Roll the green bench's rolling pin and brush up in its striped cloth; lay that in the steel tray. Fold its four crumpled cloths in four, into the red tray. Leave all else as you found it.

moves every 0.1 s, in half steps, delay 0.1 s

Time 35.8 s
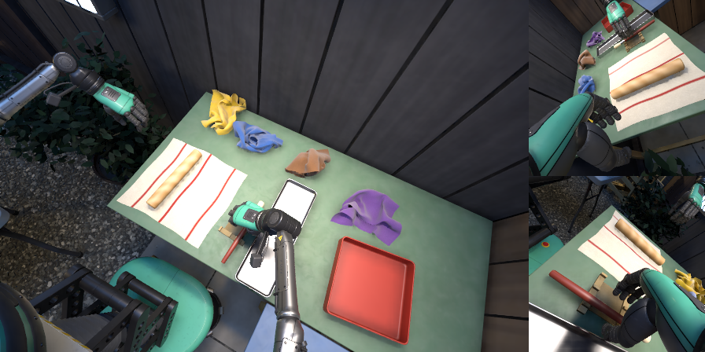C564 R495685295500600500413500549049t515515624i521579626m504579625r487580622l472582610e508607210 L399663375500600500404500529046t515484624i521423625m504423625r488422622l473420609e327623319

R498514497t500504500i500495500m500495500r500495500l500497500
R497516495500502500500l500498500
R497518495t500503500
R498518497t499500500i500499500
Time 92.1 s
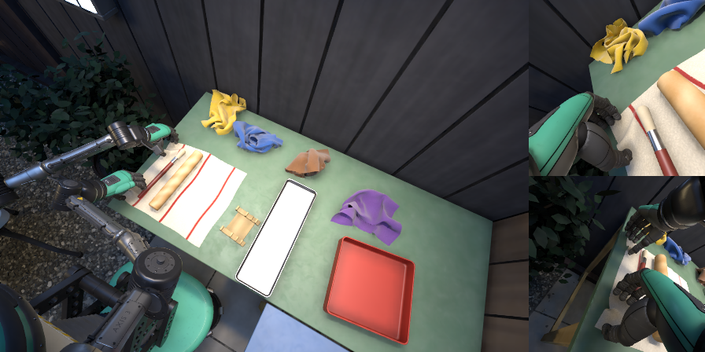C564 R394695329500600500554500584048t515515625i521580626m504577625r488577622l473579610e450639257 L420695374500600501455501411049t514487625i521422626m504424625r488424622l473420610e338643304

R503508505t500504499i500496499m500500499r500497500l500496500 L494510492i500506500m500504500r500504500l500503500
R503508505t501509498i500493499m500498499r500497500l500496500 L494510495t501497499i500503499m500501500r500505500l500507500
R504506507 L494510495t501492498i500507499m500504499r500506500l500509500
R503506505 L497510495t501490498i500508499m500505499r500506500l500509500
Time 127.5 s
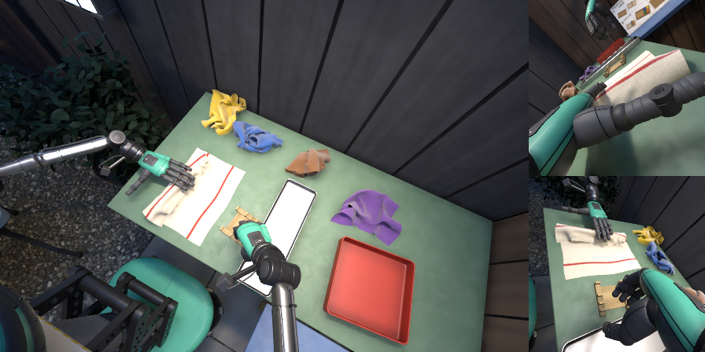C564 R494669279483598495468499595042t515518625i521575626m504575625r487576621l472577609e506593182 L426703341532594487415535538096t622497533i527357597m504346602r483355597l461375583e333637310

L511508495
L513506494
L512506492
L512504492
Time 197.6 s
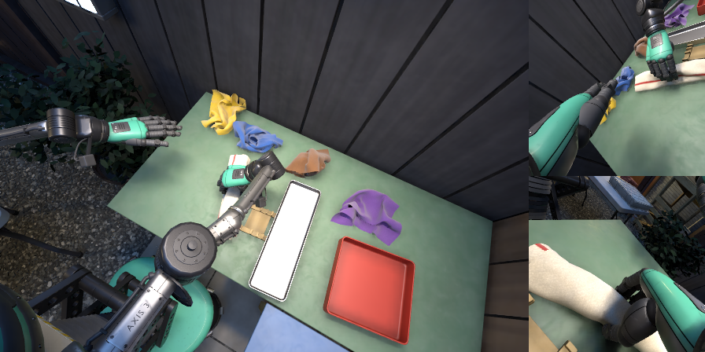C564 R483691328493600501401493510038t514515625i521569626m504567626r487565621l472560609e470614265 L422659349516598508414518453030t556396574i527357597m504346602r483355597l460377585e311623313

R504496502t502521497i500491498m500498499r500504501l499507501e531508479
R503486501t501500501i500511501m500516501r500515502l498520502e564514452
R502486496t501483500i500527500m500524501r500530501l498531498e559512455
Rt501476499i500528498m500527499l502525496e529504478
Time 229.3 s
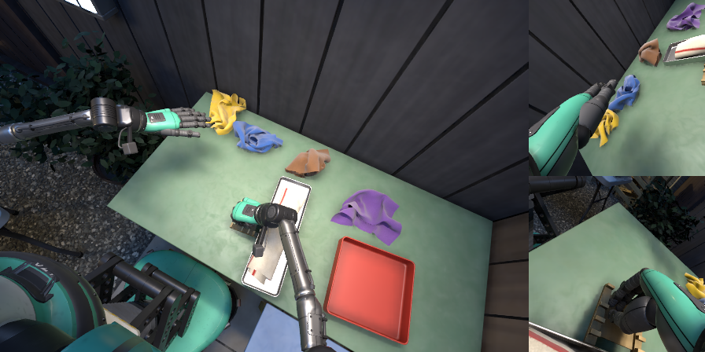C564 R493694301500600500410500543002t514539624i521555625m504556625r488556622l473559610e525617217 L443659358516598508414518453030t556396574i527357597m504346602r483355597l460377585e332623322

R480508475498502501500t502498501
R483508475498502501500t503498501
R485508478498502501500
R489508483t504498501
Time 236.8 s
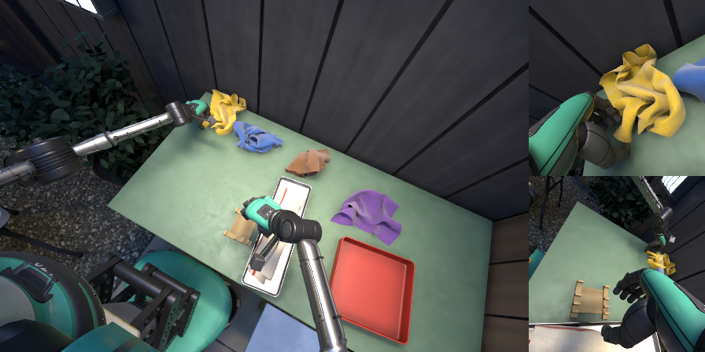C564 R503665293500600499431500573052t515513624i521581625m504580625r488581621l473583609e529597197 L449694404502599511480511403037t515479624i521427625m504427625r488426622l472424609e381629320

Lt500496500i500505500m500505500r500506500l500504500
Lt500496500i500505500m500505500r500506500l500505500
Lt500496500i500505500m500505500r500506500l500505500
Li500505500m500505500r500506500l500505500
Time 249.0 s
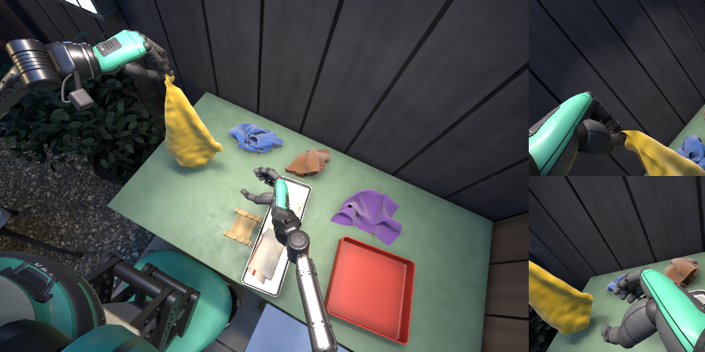C564 R500649318423543548552499585052t515513624i521581625m504580625r488581621l473583609e527603195 L449599363545582535436557449000t513461625i517449626m503452626r487453621l472452610e339618327

hold
hold
hold
hold
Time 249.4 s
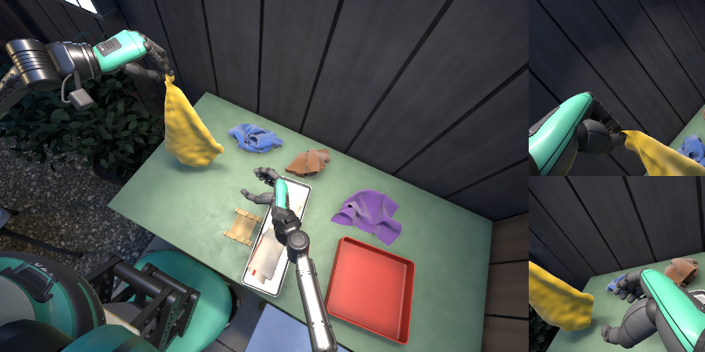C564 R500649318423543548552499585052t515513624i521581625m504580625r488581621l473583609e527603195 L449599363545582535436557449000t513461625i517449626m503452626r487453621l472452610e339618327

hold
hold
hold
hold
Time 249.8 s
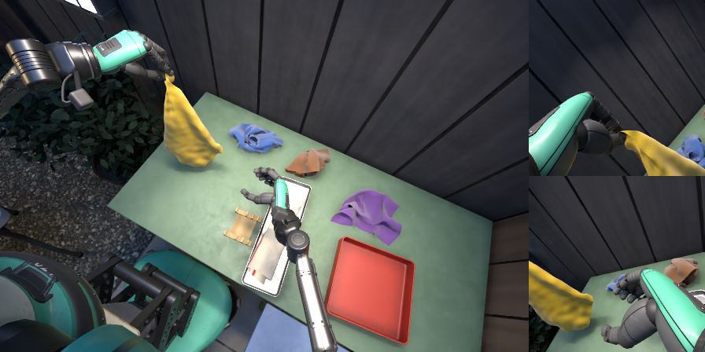C564 R500649318423543548552499585052t515513624i521581625m504580625r488581621l473583609e527603195 L449599363545582535436557449000t513461625i517449626m503452626r487453621l472452610e339618327

hold
hold
hold
hold
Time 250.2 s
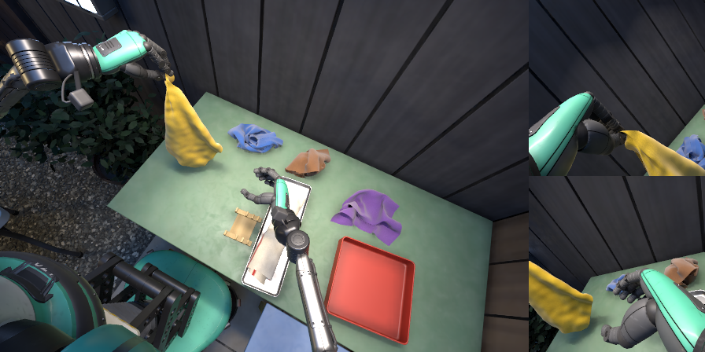C564 R500649318423543548552499585052t515513624i521581625m504580625r488581621l473583609e527603195 L449599363545582535436557449000t513461625i517449626m503452626r487453621l472452610e339618327

hold
hold
hold
hold
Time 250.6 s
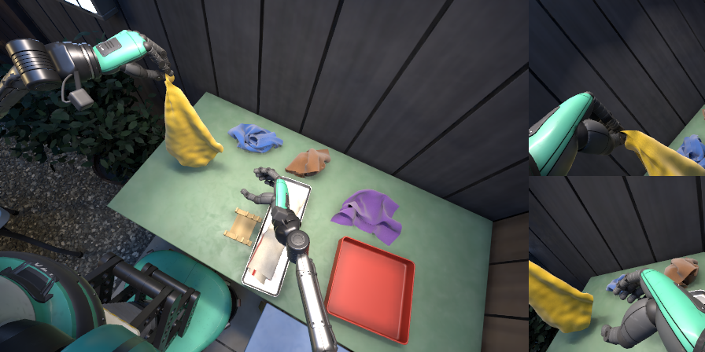C564 R500649318423543548552499585052t515513624i521581625m504580625r488581621l473583609e527603195 L449599363545582535436557449000t513461625i517449626m503452626r487453621l472452610e339618327

hold
hold
hold
hold
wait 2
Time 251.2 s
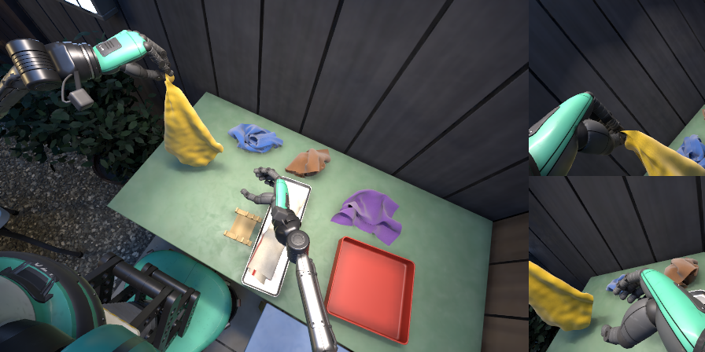C564 R500649318423543548552499585052t515513624i521581625m504580625r488581621l473583609e527603195 L449599363545582535436557449000t513461625i517449626m503452626r487453621l472452610e339618327

hold
hold
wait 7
L497498499502504499500
L497496499502508499500
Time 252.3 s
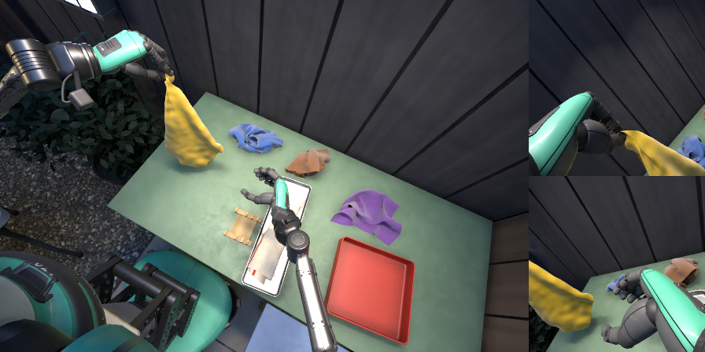C564 R500649318423543548552499585052t515513624i521581625m504580625r488581621l473583609e527603195 L449599363545582535436557449000t513461625i517449626m503452626r487453621l472452610e339618327

L497496499500514500500
L498494501500518500500
L498494501500522500500
L497494499500524500500
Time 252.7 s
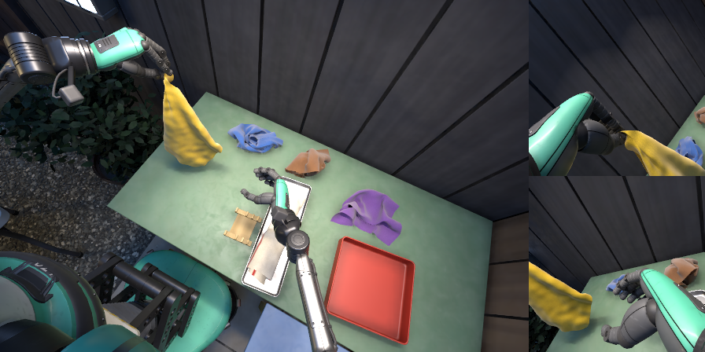C564 R500649318423543548552499585052t515513624i521581625m504580625r488581621l473583609e527603195 L449598363549582531431558457000t513461625i517449626m503452626r487453621l472452610e336617327

L497494499500526500500
L497494499500526500500
L498492501497526499500
L498492501497526499500
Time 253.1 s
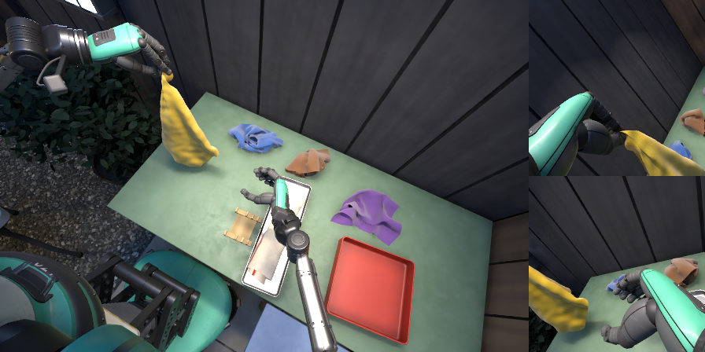C564 R500649318423543548552499585052t515513624i521581625m504580625r488581621l473583609e527603195 L448597363553582522424558470000t513461625i517449626m503452626r487453621l472452610e334614327

L498492501500526500500
L497494499500526500500
L497494499500526500500
L498492501500526500500e513496508
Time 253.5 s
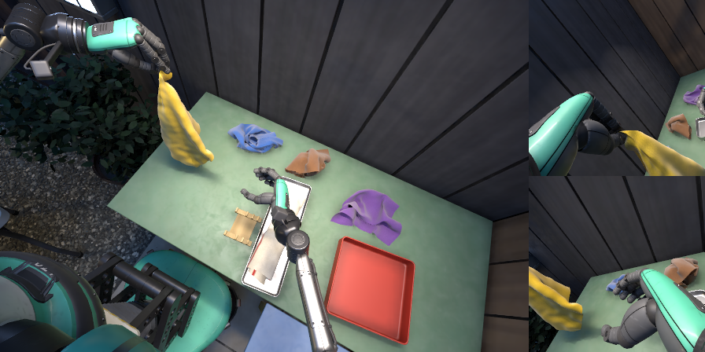C564 R500649318423543548552499585052t515513624i521581625m504580625r488581621l473583609e527603195 L448595362556582511420557484000t513461625i517449626m503452626r487453621l472452610e334613328

L500492500500526500500
L500492500500526500500
L499492498499526498500
L497492499499526498500
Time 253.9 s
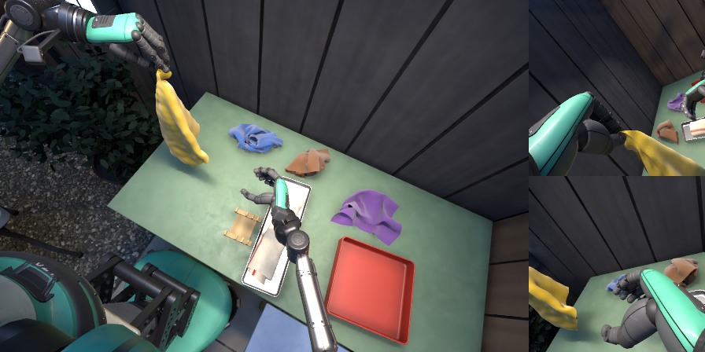C564 R500649318423543548552499585052t515513624i521581625m504580625r488581621l473583609e527603195 L448594362558582500418558499000t513461625i517449626m503452626r487453621l472452610e338613329

L498494501500526500500
L500494500500526500500
L500492500500526500500
L500492500500526500500
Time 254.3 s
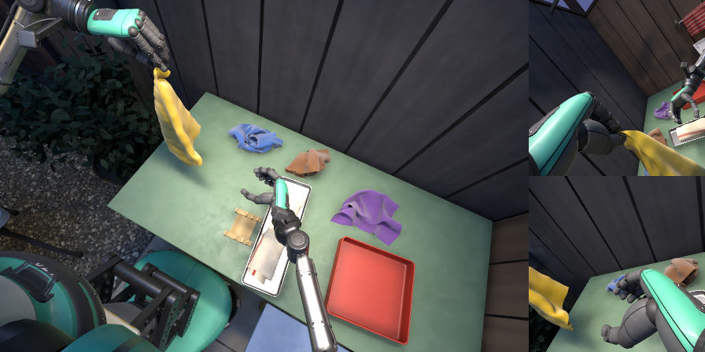C564 R500649318423543548552499585052t515513624i521581625m504580625r488581621l473583609e527603195 L448593362557581490420558515000t513461625i518449626m503452626r487453621l472452610e344613331

L498494501501524502500
L500494500501520502500
L500496500500516500500
L500496500498510501500
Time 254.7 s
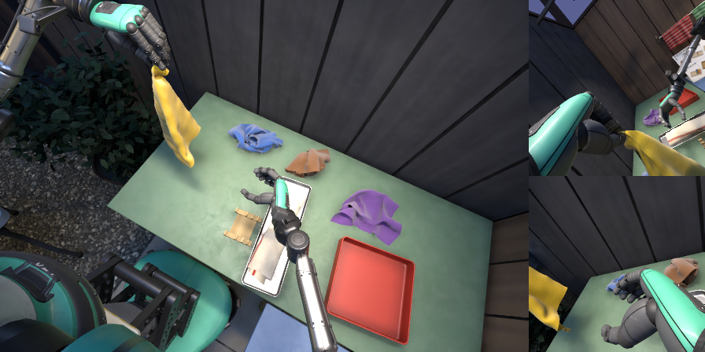C564 R500649318423543548552499585052t515513624i521581625m504580625r488581621l473583609e527603195 L448591361554582481423558528000t513461625i518449626m503452626r487453621l472452610e351611333

hold
L500498500500502500500
hold
hold
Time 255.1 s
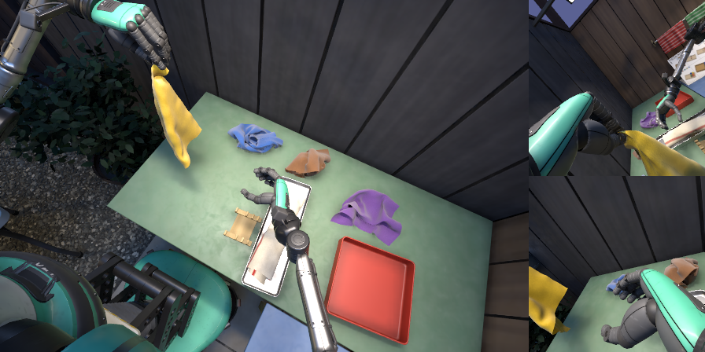C564 R500649318423543548552499585052t515513624i521581625m504580625r488581621l473583609e527603195 L448591361554582479424558530000t513461625i518449626m503452626r487453621l472452610e353610334

hold
hold
hold
hold
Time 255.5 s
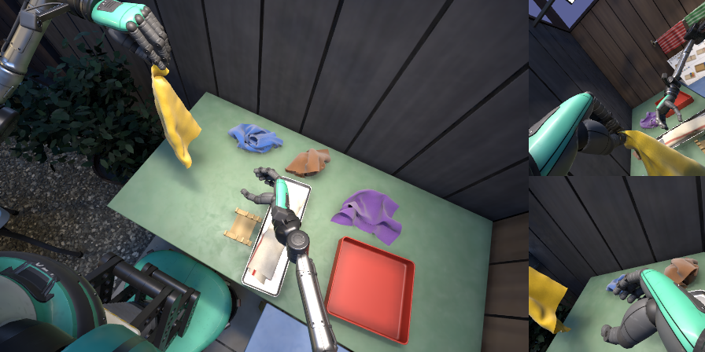C564 R500649318423543548552499585052t515513624i521581625m504580625r488581621l473583609e527603195 L448591361554582479424558530000t513461625i518449626m503452626r487453621l472452610e353610334

hold
hold
hold
hold
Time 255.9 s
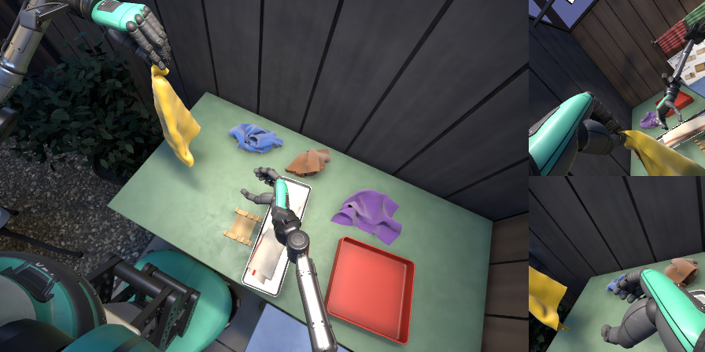C564 R500649318423543548552499585052t515513624i521581625m504580625r488581621l473583609e527603195 L448591361554582479424558530000t513461625i518449626m503452626r487453621l472452610e353610334

hold
hold
hold
hold
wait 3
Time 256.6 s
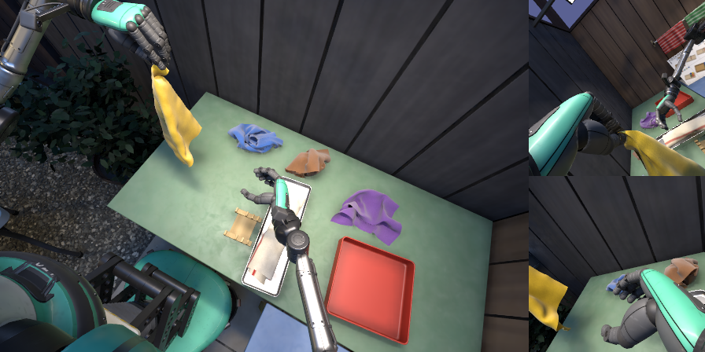C564 R500649318423543548552499585052t515513624i521581625m504580625r488581621l473583609e527603195 L448591361554582479424558530000t513461625i518449626m503452626r487453621l472452610e353610334

hold
hold
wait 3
R497498502501498502500t500495500i500505500m500505500r500505500l500505500 L498500497500502500500
R492500506499492503500t500492500i500507500m500508500r500508500l500507500 L497500495500504500500
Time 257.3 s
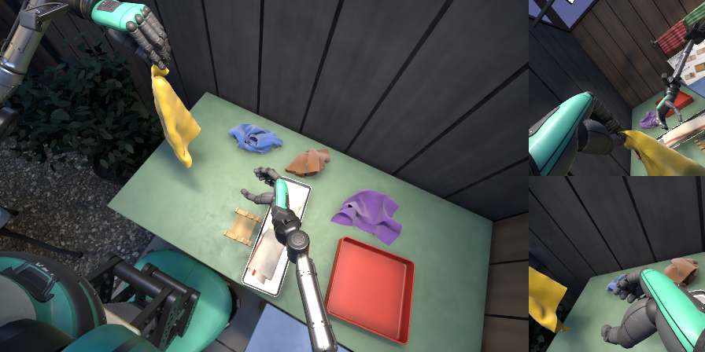C564 R500649318423543547552499585053t515513624i521581625m504580625r488581621l472583609e527603195 L448591361554582479424558530000t513461625i518449626m503452626r487453621l472452610e353610334

R488500511499488503500 L494500492500506500500
R487500516501484502500e497526521 L494500487500508500500
R482500520499480503500e495536528 L492500484500512500500
R477502520499476503500e494540533 L492500484500514500500
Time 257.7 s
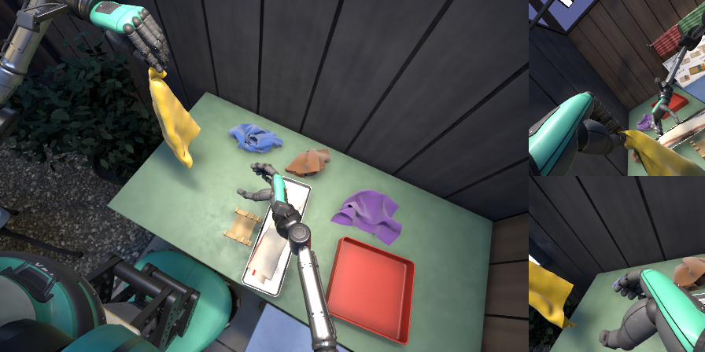C564 R498649320419541541545500589067t515506624i521587625m504588625r488588621l472590609e527606198 L447591360553582476425558533000t513461625i518449626m503452626r487453621l472452610e353610333

R477500523499476503500 L492500484500514500500
R479500522501476504500 L490500482500514500500
R479500522501476504500 L490500482500512500500
R477502523501476504500 L492502481500512500500
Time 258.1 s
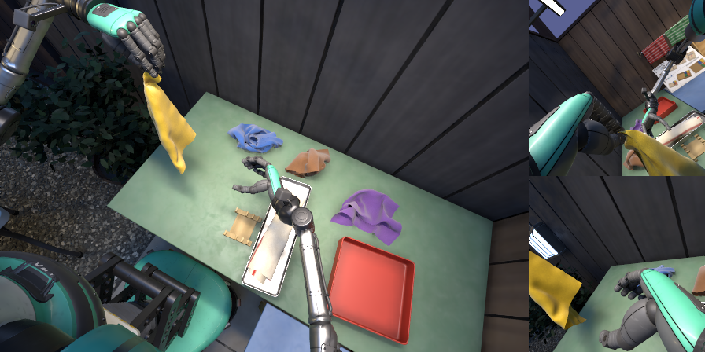C564 R492650325411538525527501596067t515506624i521588625m504588625r488588621l472590609e526614206 L444592355550582471430558541000t513461625i518449626m503452626r487453621l472452610e354610333

R477500523501476504500 L492502481501514502500
R477500523501476504500 L490500482498514501500
R477500523501476502500 L490500482498514501500
R477502523501476502500 L490500482500514500500
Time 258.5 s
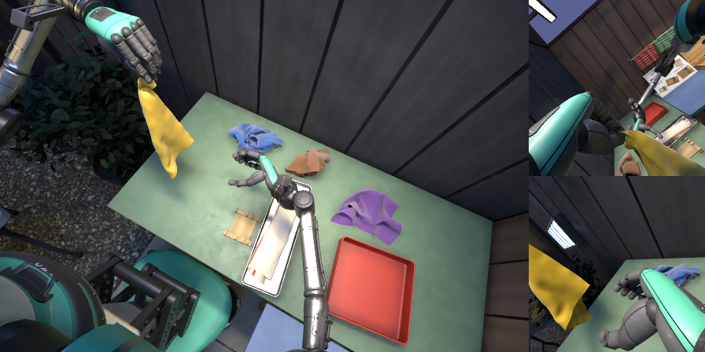C564 R487650329407535509510501600067t515506624i521588625m504588625r488588621l472590609e524619216 L443592352547582466433558547000t513461625i518449626m503452626r487453621l472452610e355610333

R477500523501476504500 L490500482500514500500
R476500521501476504500 L492500481500514500500
R474500522499476503500 L492502481500514500500
R477502523499476503500 L492502481500512500500
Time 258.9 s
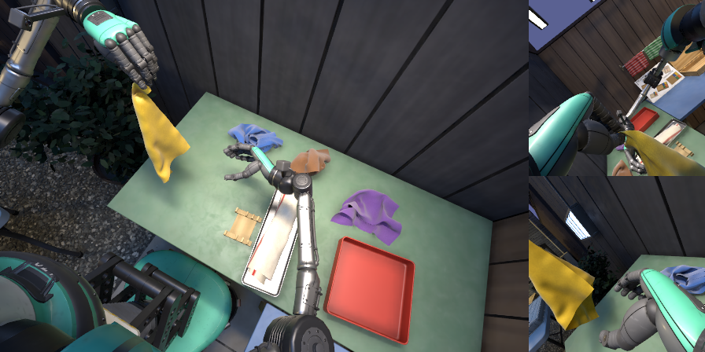C564 R482650333406533492492501600067t515506624i521588625m504588625r488588621l472590609e520623229 L441592348543582462438557554000t513461625i518449626m503452626r487453621l472452610e356611333

R479500522499478503500 L492500484500512500500
R481500518501482502500 L493500486500510500500
R485500513501486502500 L495500489500508500500
R490500510501490502500 L497500492498506501500
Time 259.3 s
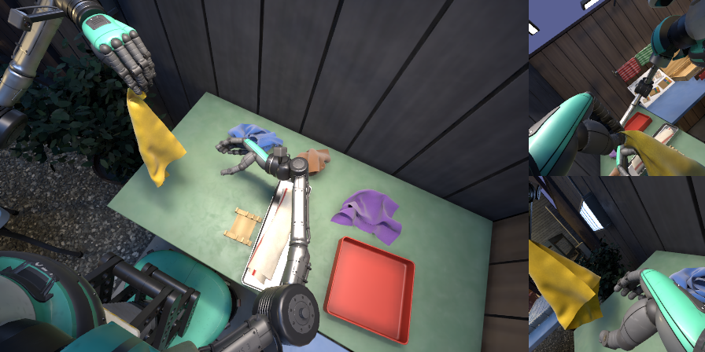C564 R478650337407531478477501597067t515506624i521588625m504588625r488588621l472590609e516624241 L439593344541582459443558558000t513461625i518449626m503452626r487453621l472452610e357611333

hold
R498500501500498500500 L499498498
hold
hold
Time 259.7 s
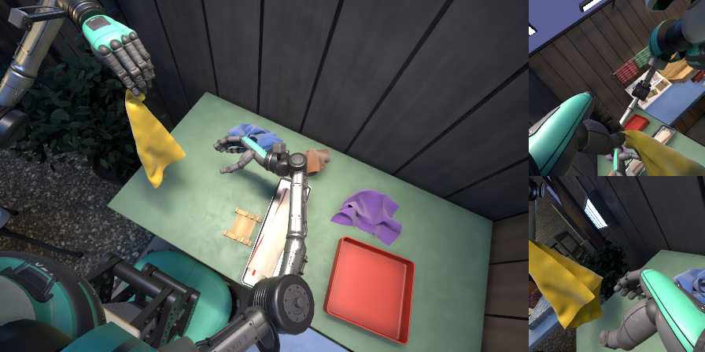C564 R477650338408531475474500597067t515506624i521588625m504588625r488588621l472590609e514624245 L439593344539582458444558559000t513461625i518449626m503452626r487453621l472452610e358611333

hold
hold
hold
hold
hold
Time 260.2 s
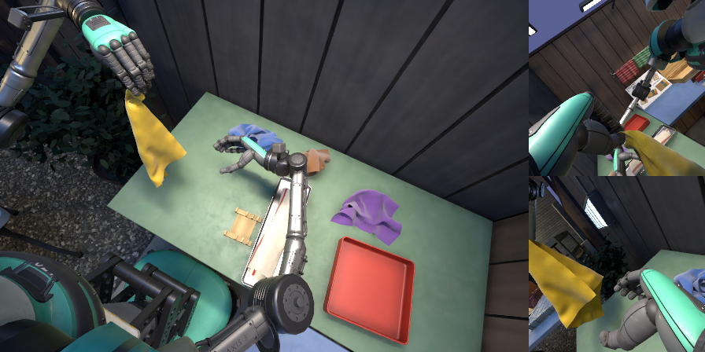C564 R477650338408531475474500596067t515506624i521588625m504588625r488588621l472590609e514624245 L439592344539582458444558559000t513461625i518449626m503452626r487453621l472452610e357611333

hold
hold
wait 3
L500500500502500499500
hold
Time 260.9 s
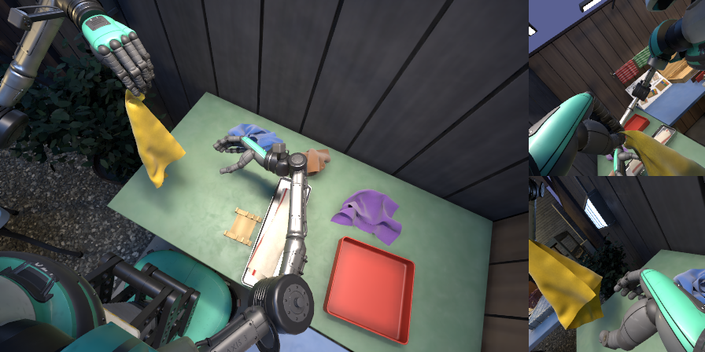C564 R477650338408531475474500597067t515506624i521588625m504588625r488588621l472590609e514624245 L439592344539582458444558559000t513461625i518449626m503452626r487453621l472452610e357611333

hold
hold
hold
hold
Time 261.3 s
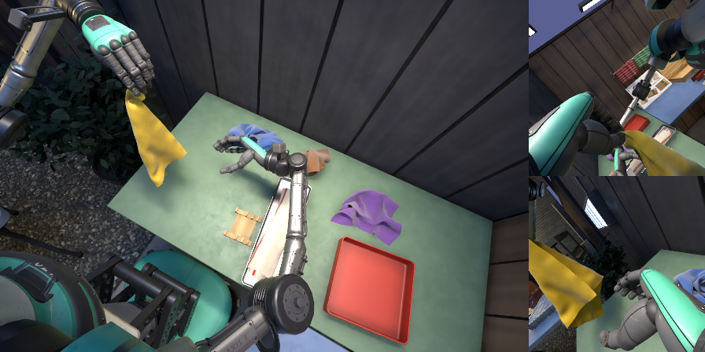C564 R477650338408531475474500597067t515506624i521588625m504588625r488588621l472590609e514624245 L439593344540582458444558560000t513461625i518449626m503452626r487453621l472452610e357611333

R492498503
R483496507499498503500
R472494512
R462494516499496503500e491498518
R454494517499496503500 Le494494502
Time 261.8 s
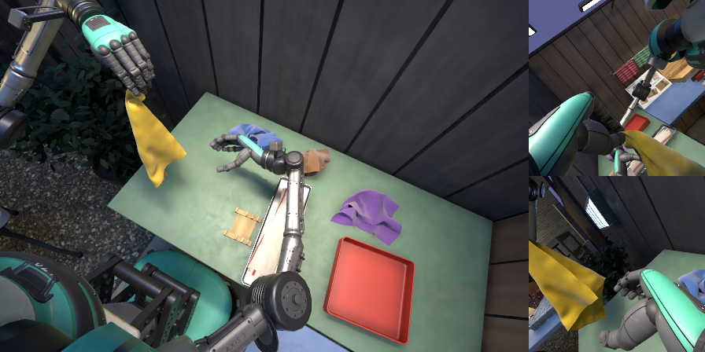C564 R474650339408529474473500596067t515506624i521588625m504588625r488588621l472590609e512624247 L439593344540582458444558560000t513461625i518449626m503452626r487453621l472452610e357611333

R450494515498496504500
R447496512498496504500 L499498498
R448498509499496503500
R448500502499496503500
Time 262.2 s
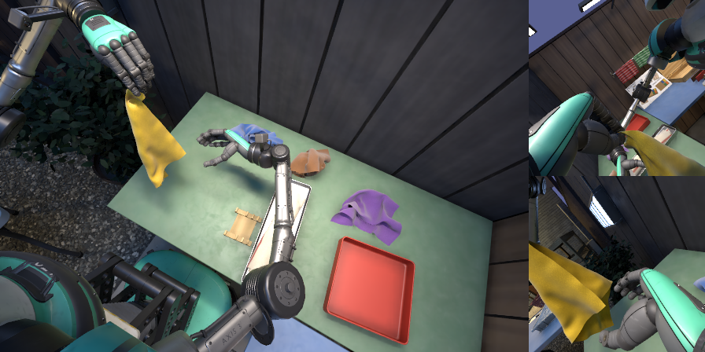C564 R464649342408527471470500595067t515506624i521588625m504588625r488588621l472590609e510624251 L439593344540582458444558560000t513461625i518449626m503452626r487453621l472452610e357610333

R448500494
R451502488500498500500
R458502485
R468502485
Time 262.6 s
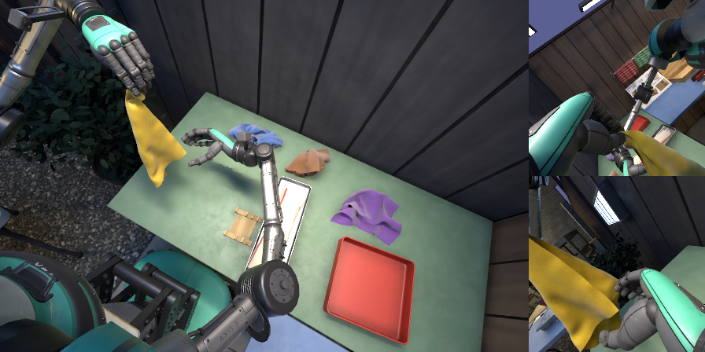C564 R453649341409526469468500595067t515506624i521588625m504588625r488588621l472590609e508627251 L439593344540582458444558560000t513461625i518449626m503452626r487453621l472452610e357611333

R478500489
R488500493
hold
hold
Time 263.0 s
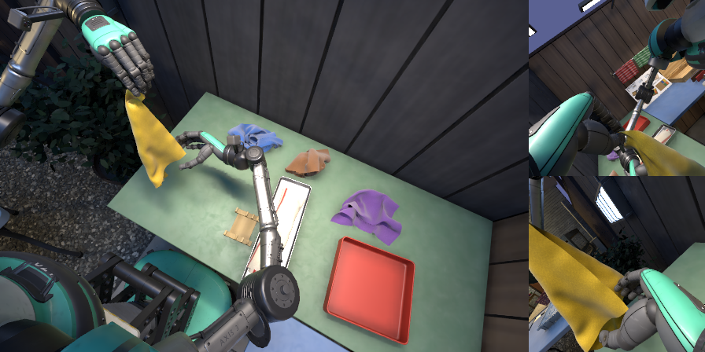C564 R448649339409526469467500595067t515506624i521588625m504588625r488588621l472590609e508628249 L439593344540582458444558560000t513461625i518449626m503452626r487453621l472452610e357611333

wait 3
Rt500507500i500494500m500495500r500495500l500496500
hold
Rt500506500i500494500m500495500r500495500l500496500
Rt500505500i500494500m500495500r500495500l500495500
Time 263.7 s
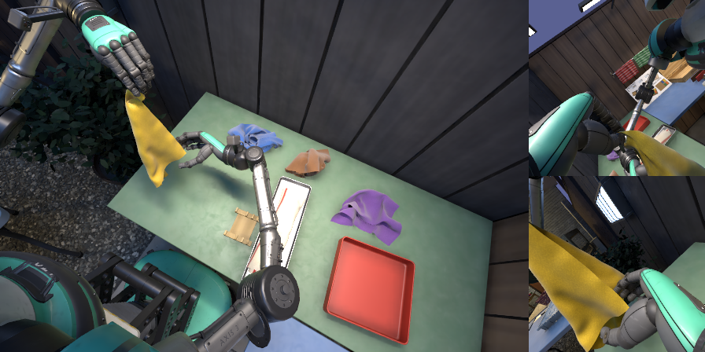C564 R448649339409526468467500595057t515511624i521582625m504584625r488584621l473586609e508628249 L439593344540582458444558560000t513461625i518449626m503452626r487453621l472452610e357611333

Rt500504500m500495500r500495500l500495500
R499500498t500504500i500495500m500495500r500495500l500495500
Rt500504500i500495500m500495500r500495500l500496500
Rt500504500m500495500r500495500l500495500
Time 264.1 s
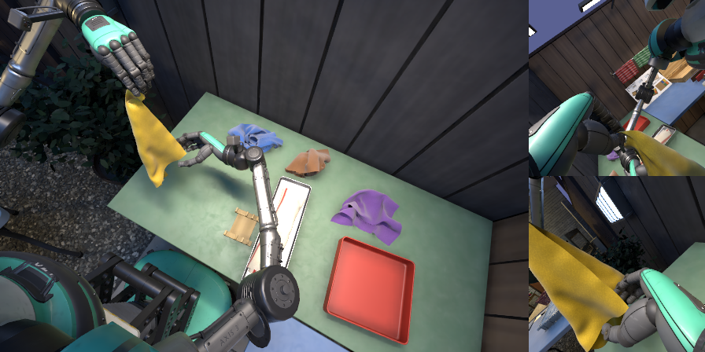C564 R448649339409526468467500595047t515515624i521577625m504579625r488579621l473580609e508628249 L439593344540582458444558560000t513461625i518449626m503452626r487453621l472452610e357611333

Rt500504500i500496500m500495500r500495500l500495500
Rt500504500i500496500m500495500r500495500l500495500
Rt500504500i500496500m500495500r500495500l500495500
Rt500504500i500496500m500495500r500495500l500495500
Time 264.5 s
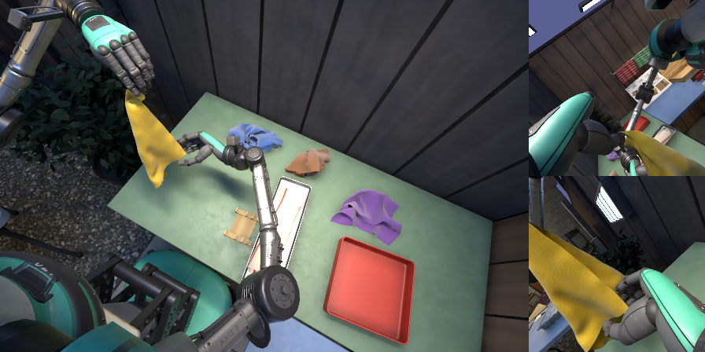C564 R448649339409526468467500595035t515521624i521571625m504571625r488572621l473573609e508628249 L439593344540582458444558560000t513461625i518449626m503452626r487453621l472452610e357611333

Rt500504500i500496500m500495500r500496500l500495500
Rt500504500i500496500m500495500r500496500l500495500
Rt500504500i500496500m500495500r500496500l500495500
Rt500504500i500496500m500495500r500496500l500495500
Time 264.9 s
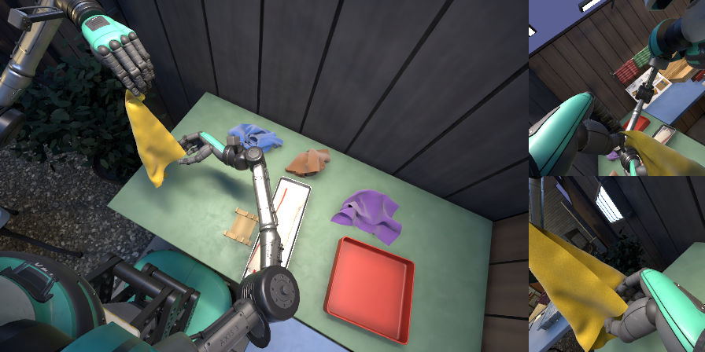C564 R448649339409526468467500595026t515525624i521566625m504566625r488567621l473568609e508628249 L439593344540582458444558560000t513461625i518449626m503452626r487453621l472452610e357611333

Rt500504500i500496500m500495500r500496500l500495500
Rt500504500i500496500m500495500r500496500l500495500
Rt500504500i500496500m500495500r500496500l500495500
Rt499504500i500496500m500495500r500496500l500495500
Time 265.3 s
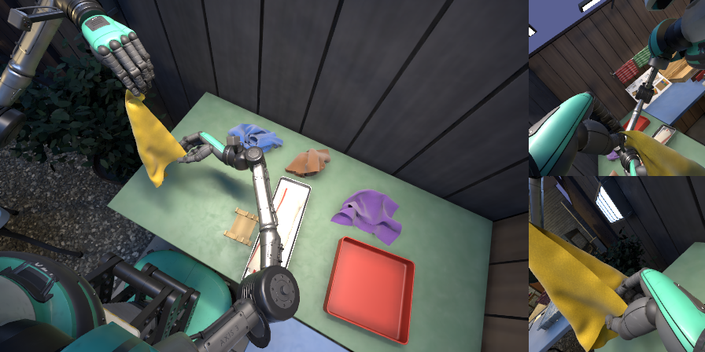C564 R448649339409526468467500595015t516530624i521561625m504559625r488561621l473561609e508628249 L439593344540582458444558560000t513461625i518449626m503452626r487453621l472452610e357611333

Rt499504500i500496500m500495500r500496500l500495500
Rt500505500i500496500m500495500r500496500l500495500
Rt500505500i500495500m500496500r500495500
Rt500505500i500495500m500497500r500495500
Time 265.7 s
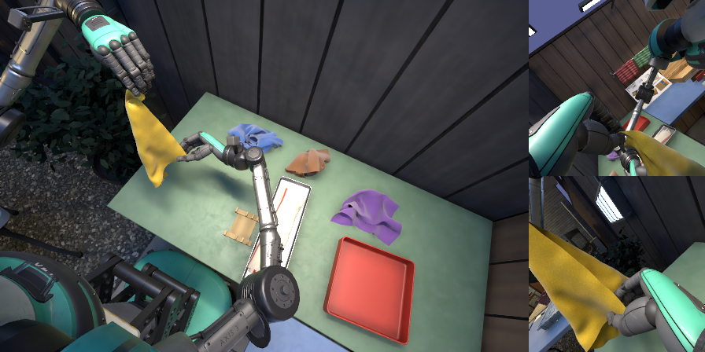C564 R448649339409526468467500595004t515535624i521556625m504552625r488556621l473554609e508628249 L439593344540582458444558560000t513461625i518449626m503452626r487453621l472452610e357611333

Rt500505500i500495500r500496500
Rt500505500i500495500m500495500r500495500l500495500
Rt500506500i500494499r500495500
Rt500507499
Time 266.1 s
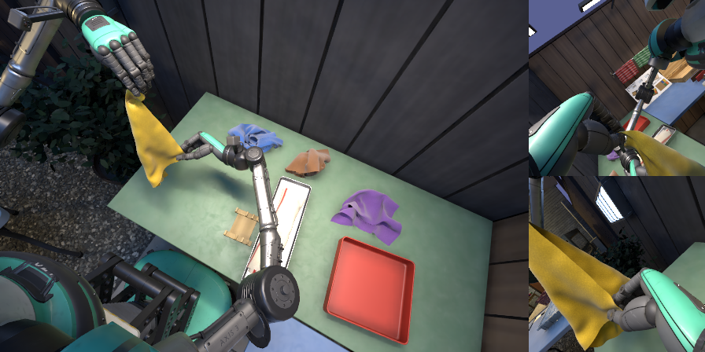C564 R448649339409526468467500595000t515538625i522552626m504549626r488550622l473551610e508628249 L439593344540582458444558560000t513461625i518449626m503452626r487453621l472452610e357611333

Rt500507498m500497498
Rt501516495i498491497m501495497
Rt502523491i498486495m501493496
Rt503526489i498485494m501492496
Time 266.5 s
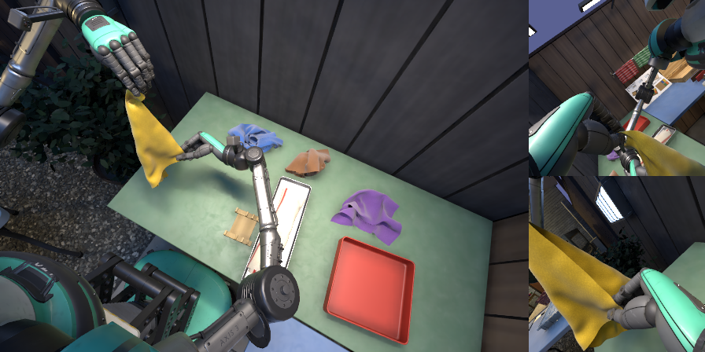C564 R448649339409526468467500595000t515539626i521551626m504549626r488547622l473549609e508628249 L439593344540582458444558560000t513461625i518449626m503452626r487453621l472452610e357611333

hold
hold
hold
hold
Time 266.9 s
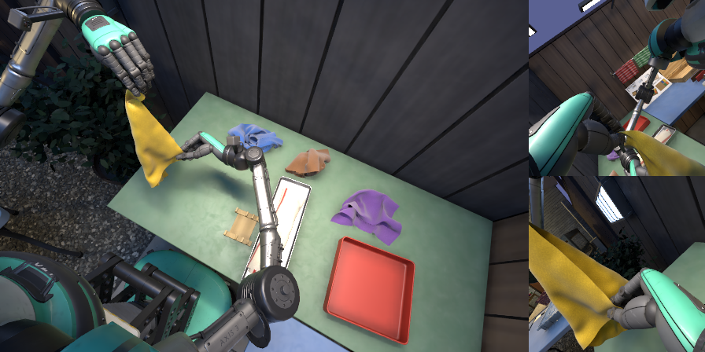C564 R448649339409526468467500595000t516540625i523549625m504549626r488547622l473549609e508628249 L439593344540582458444558560000t513461625i518449626m503452626r487453621l472452610e357611333

hold
hold
hold
hold
hold
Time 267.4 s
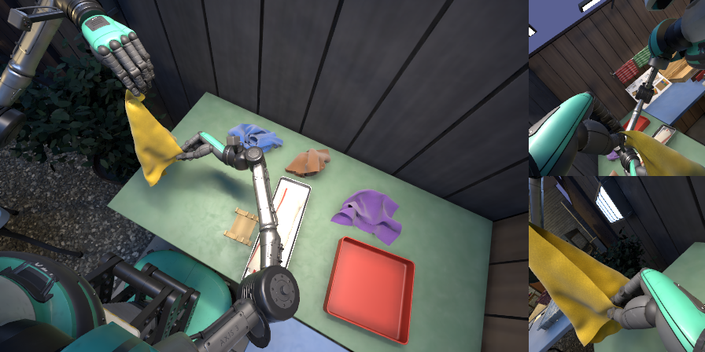C564 R448649339409526468467500595000t516540625i523549625m504549626r488547622l473549609e508628249 L439593344540582458444558560000t513461625i518449626m503452626r487453621l472452610e357611333

hold
hold
hold
hold
